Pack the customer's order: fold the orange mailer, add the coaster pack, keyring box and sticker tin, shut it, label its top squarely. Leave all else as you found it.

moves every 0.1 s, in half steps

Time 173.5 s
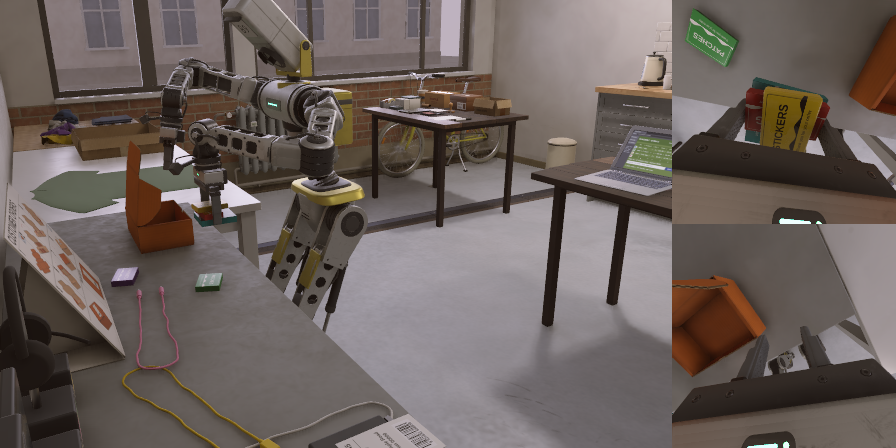C518 R362599707485598492487506599045e370530782 L415610609500600500454500589089e483567587

L457498577
L458498575
L456498574502500501500e430496517
L456500574e430490520
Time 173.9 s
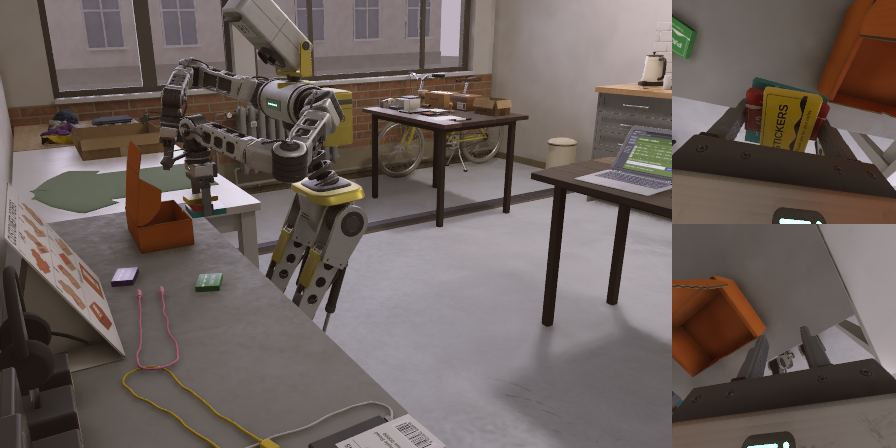C518 R362599707485598492487506599045e370530782 L406609625500600500454500589089e467570591

L456498574e427486525
L457498577502502501500e430486527
L456498574e430492535
L455498573
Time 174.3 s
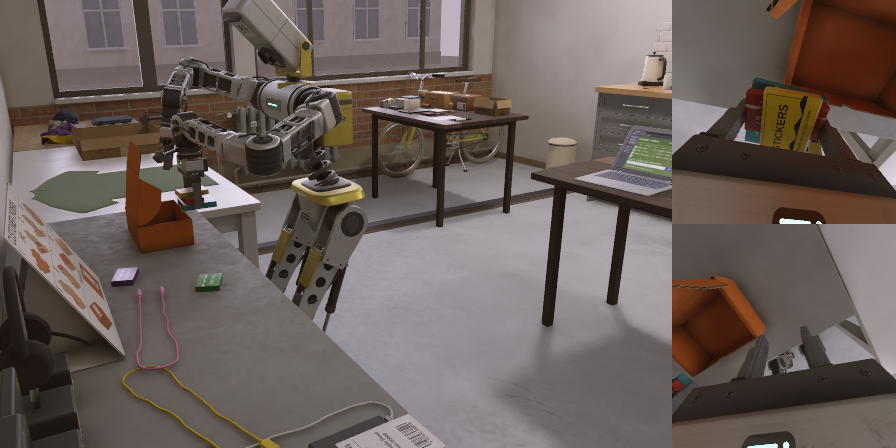C518 R362599707485598492487506599045e370530782 L396609642500600500455500589089e452568597

L450500570
L441502564
L437504556
L437504549
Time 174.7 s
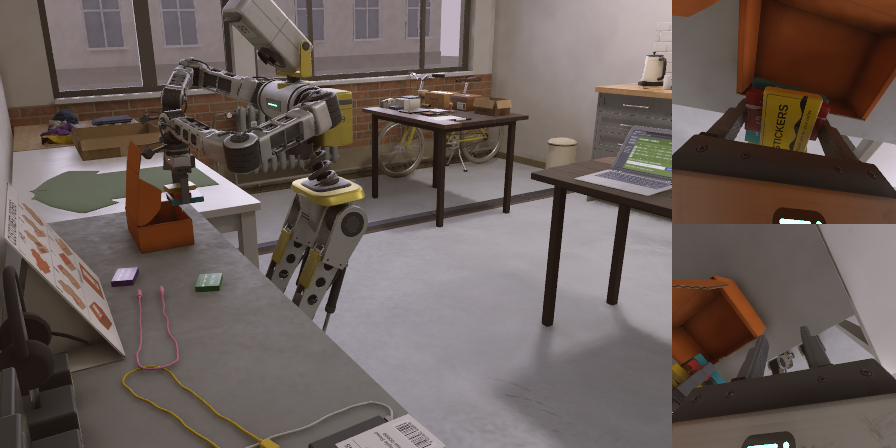C518 R362599707484598492487506599045e370530782 L384610656500600500455500589089e437568609

L443506541
L466504525
L488500507
hold
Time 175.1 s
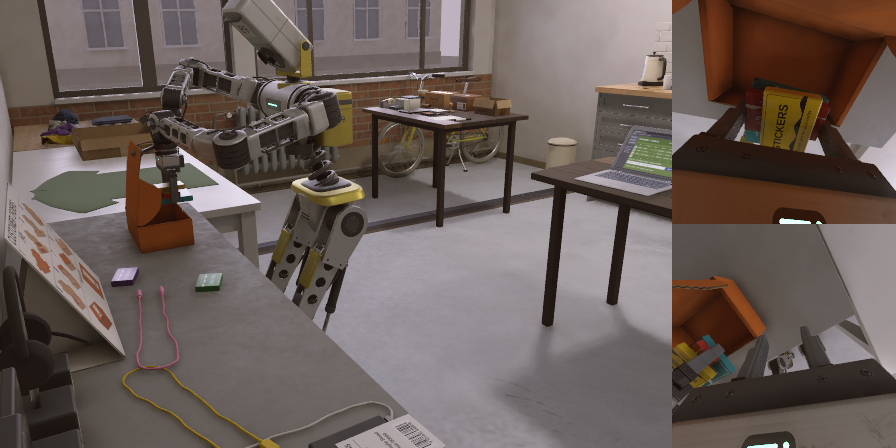C518 R362599707485598492487506599045e370530782 L376611661500600500455500589089e431568616

hold
hold
hold
hold
L475504487498500499500
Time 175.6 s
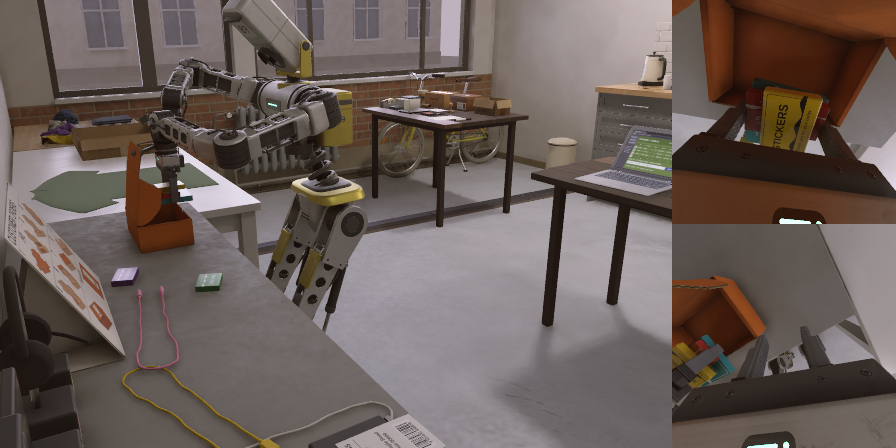C518 R362599707485598492487506599045e370530782 L375611661500600501455499589089e431568615

L451512476
L449528475
L460542480
L476554489
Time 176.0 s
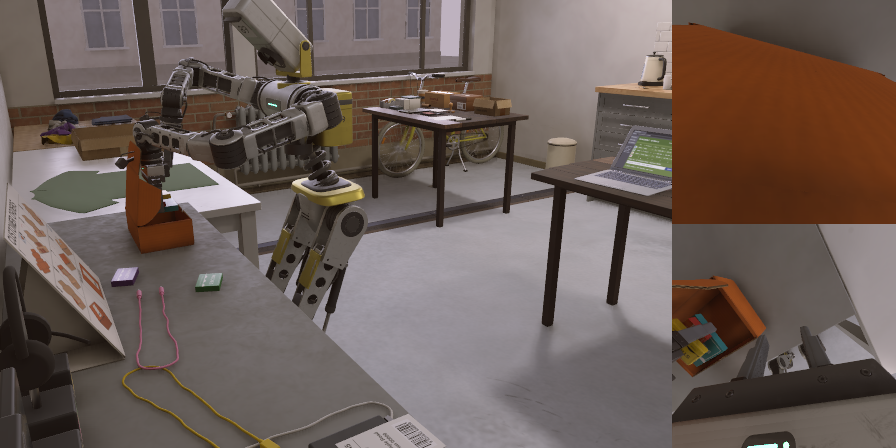C518 R362599707485598492488506599045e370530782 L365618656500600500455500589089e428568620

L489562495e502520508
L494568498
L495564497
L497556498
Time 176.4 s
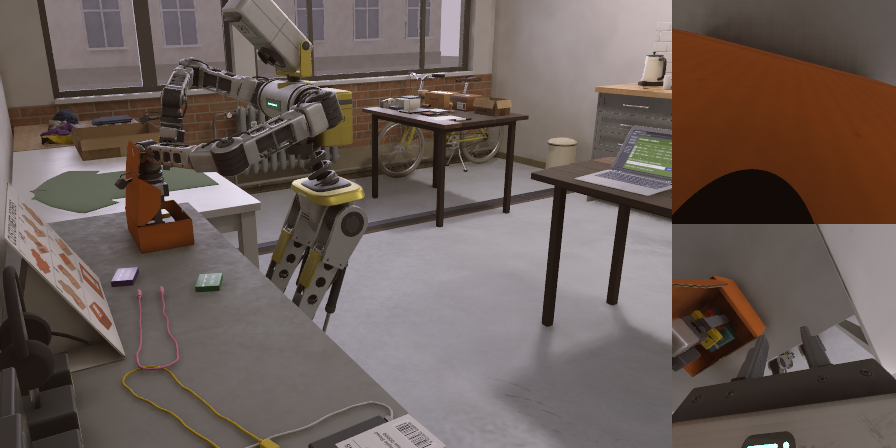C518 R362599707485598492487506599045e370530782 L364632655500600500455500589089e428573622

L497544498
L499526502
hold
hold
hold
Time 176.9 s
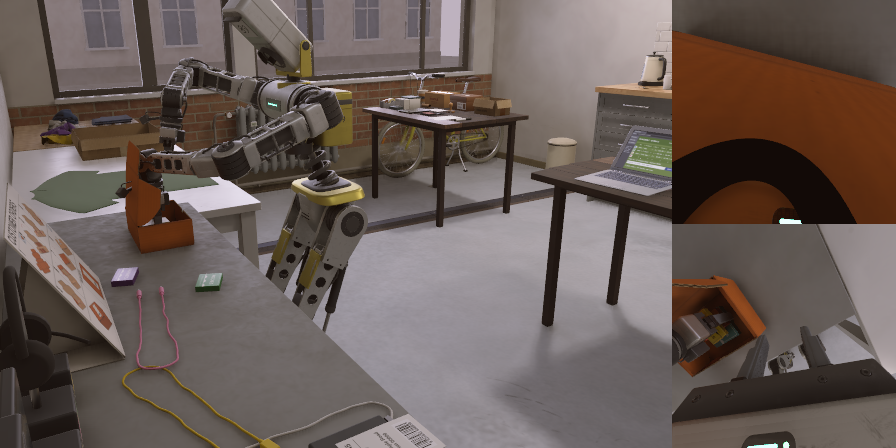C518 R362599707485598492487506599045e370530782 L364637655500600500455500589089e429576624

hold
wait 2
R500500500500500500495 L498500499500500500519
hold
hold
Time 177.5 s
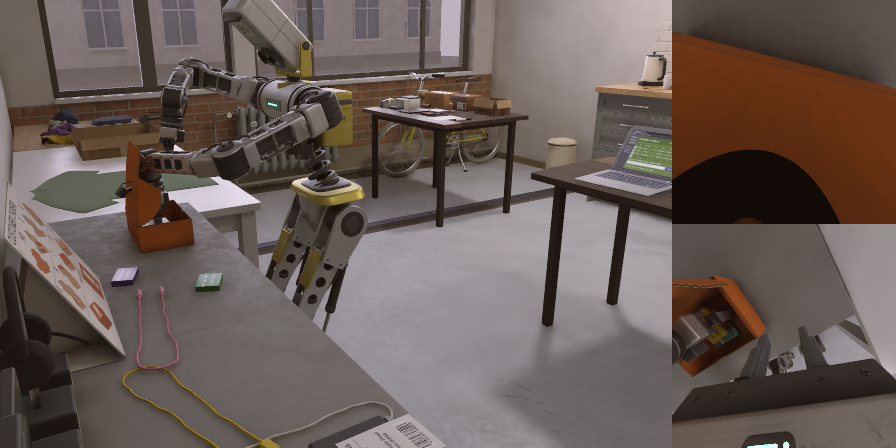C518 R362599707485598492487506599040e370530782 L364637655500600500455500589108e429576624

hold
R499492494495518497500 L508478503
R497478486484552491500 L522436507
R498466479476574489500e507486505 L531408512
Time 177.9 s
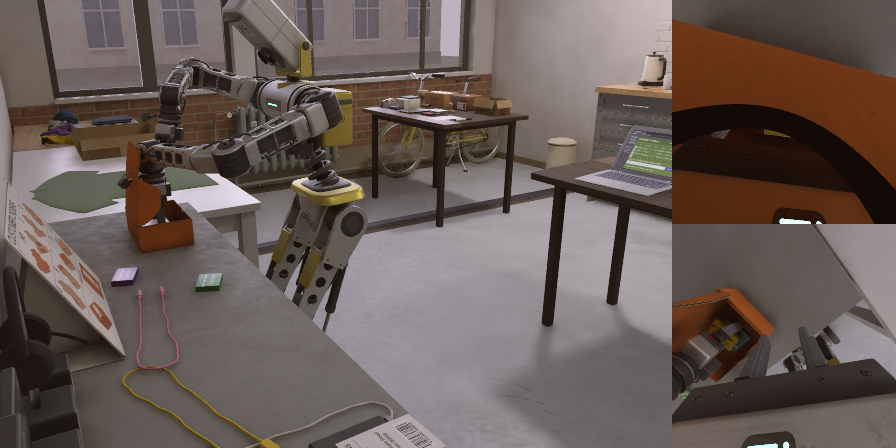C518 R362596705486598488513513598040e370530782 L367628656500600500455500589108e429574621

R499464477475580487500 L539402514e507460468
R497466476475582487500 L546406507500504500500e511462466
R494466477475582487500 L552412495500508500500e517462461
R493468478475582487500 L559422477501518498500e530458450
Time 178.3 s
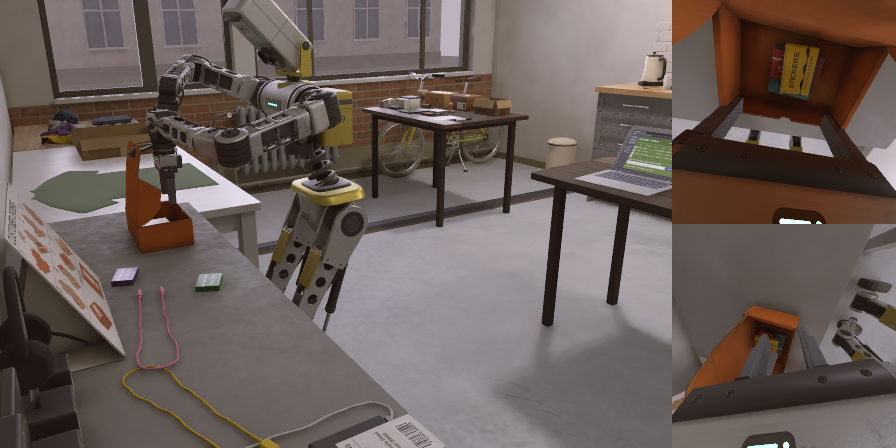C518 R361588700485596478568526569040e371526783 L377608657499600500459500591108e432566614

R490472479475582487500 L564434459501532498500e544454440
R483474476475582487500 L567444444500540500500e557448435
R470474470475580487500 L569452438499540502500e570452434
R453484466476576489500 L564458432496540519500e595468429
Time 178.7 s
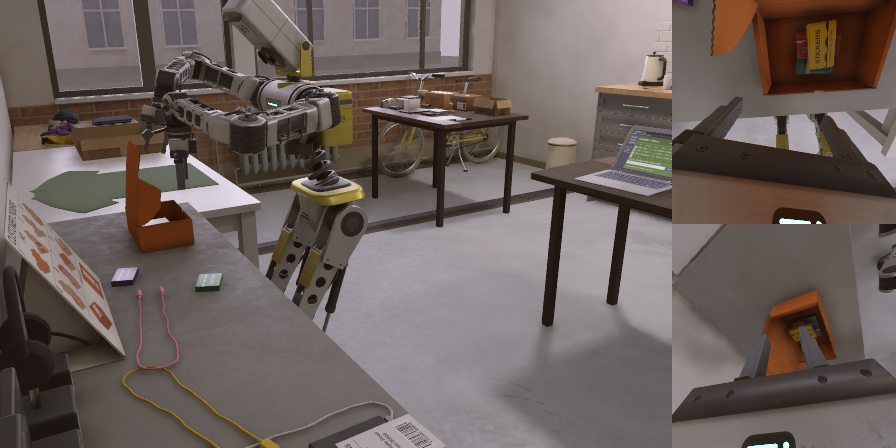C518 R356583694479593471596526512040e372524782 L391596645496600499486500599108e444556600

R432500461478570490500 L555464426493538549500e639492421
R441508466484552491500 L538470427492536568500e662514434
R470504484492524497500 L514476430491534569500
R492502497498506499500 L480486438492528558500
